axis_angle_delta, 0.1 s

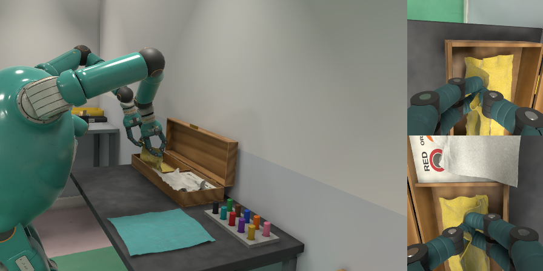R 491 25 121, 31 1 -95, -95 0 -31, 0, tips 0 -9 144, 12 -2 145, -12 0 146. L 482 234 121, 31 0 -95, 95 -1 31, 0, tips 0 5 146, 12 0 146, -12 -2 147. Base. Camera -86 -1373 508, 48 85 -19, 88 -48 6

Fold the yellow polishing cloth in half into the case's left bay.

right position: 1.7 0.1 -0.4; rotation: 0.03 0.16 -0.99 0.1; thumb: 0.0 2.2 -1.2; index: 0.0 -1.6 -0.9; middle: 0.0 -1.7 -0.9
left position: 1.7 0.1 -0.4; rotation: -0.39 -0.87 -0.31 0.1; thumb: 0.0 -2.6 -1.6; index: 0.0 1.8 -1.0; middle: 0.0 2.2 -1.2
